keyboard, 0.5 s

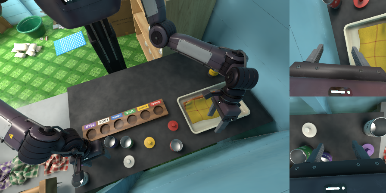R -248 602 -14, 10 96 -26, -93 0 -38, 75. L 243 549 130, -13 89 -43, 1 44 90, 75. Base. Camera 693, -7 91 42, 100 8 0

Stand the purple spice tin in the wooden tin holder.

R> d14 f1 w37 q7 x3
